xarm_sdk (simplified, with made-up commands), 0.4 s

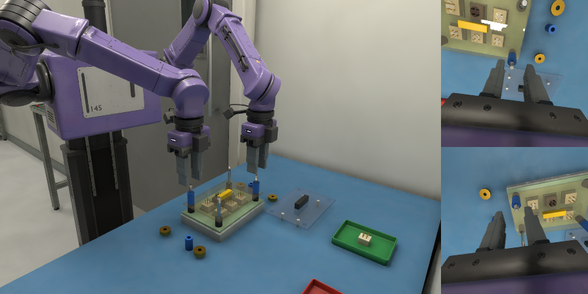R 506 14 132, 0 0 -100, -15 99 0, 33. L 564 189 132, 0 0 -100, -16 99 0, 33. Base. Camera 1048 -372 457, -70 62 -35, 66 75 1
right.set_servo_cartesian([506.3, 13.6, 132.1, -180.0, 0.1, -171.2])
right.set_gripper_position(298)
left.set_servo_cartesian([564.1, 188.7, 132.5, 179.8, -0.3, -171.0])
left.set_gripper_position(299)
base.move(0.0, 0.0, 0.0)

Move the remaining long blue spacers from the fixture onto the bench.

right.set_servo_cartesian([501.7, 17.3, 132.0, -180.0, 0.2, -171.2])
left.set_servo_cartesian([568.5, 185.1, 132.0, 180.0, 0.0, -170.9])
